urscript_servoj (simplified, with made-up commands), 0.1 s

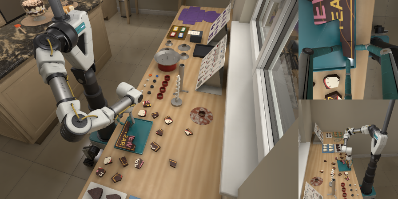R joints 61 45 -98 114 -118 76 105, 298 -126 27, -9 -2 -100, -86 51 6, 44, tips 0 -29 199, 25 14 199, -24 13 199. Torso joints 469. Base. Camera 703 -763 1002, -25 65 -72, 95 31 -5
servoj([1.0580, 0.7852, -1.7113, 1.9950, -2.0521, 1.3350, 1.8348])
rq_move(191)
set_thumb([0.000, -0.029, 0.199])
set_index([0.025, 0.014, 0.199])
set_middle([-0.024, 0.013, 0.199])
set_torso([0.469])
set_base([0.000, 0.000, 0.0000])

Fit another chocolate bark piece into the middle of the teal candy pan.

servoj([1.0766, 0.7845, -1.7068, 2.0461, -2.0789, 1.3504, 1.8399])
rq_move(154)
set_thumb([0.000, -0.043, 0.199])
set_index([0.037, 0.022, 0.199])
set_middle([-0.037, 0.021, 0.199])
